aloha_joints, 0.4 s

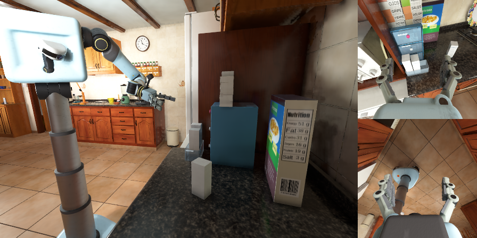R joints 29 0 86 0 -115 0, 515 -241 1099, 0 0 -100, 0 -100 0, 104. L joints -36 45 130 -35 -62 -104, 369 477 1167, 78 53 -33, 51 -85 -14, 104. Torso joints 702. Camera 1076 108 1257, -84 50 -21, 52 86 -3
[-0.626, 0.788, 2.275, -0.618, -1.075, -1.816, 1.00, 0.514, 0.000, 1.497, 0.000, -2.010, 0.000, 1.00, 0.702]

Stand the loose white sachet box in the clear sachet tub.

[-0.625, 0.791, 2.276, -0.615, -1.077, -1.816, 1.00, 0.516, 0.000, 1.494, 0.000, -2.009, 0.000, 1.00, 0.692]
